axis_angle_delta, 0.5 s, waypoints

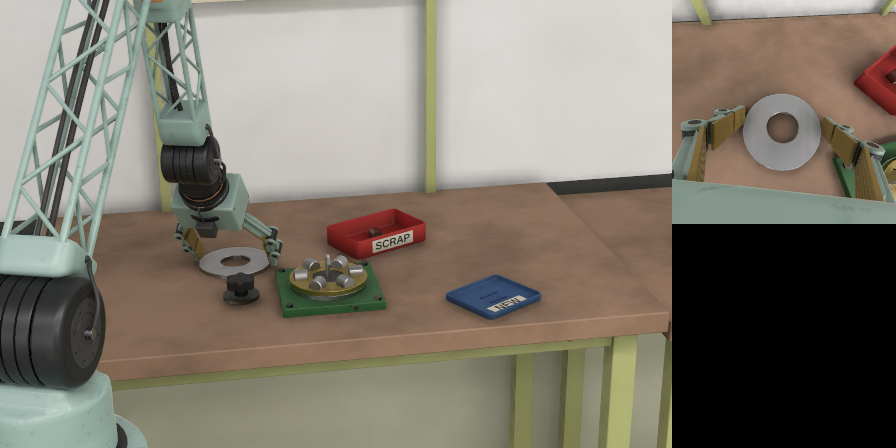R 797 252 20, 59 20 -78, 31 -95 0, 144. Base. Camera -859 -988 871, 80 48 -36, 51 -86 -3

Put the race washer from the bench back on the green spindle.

position: -0.2 -2.6 6.1; rotation: 0.14 -0.75 -0.65 2.6; gripper: 13.4
base: 0.0 0.0 0.0
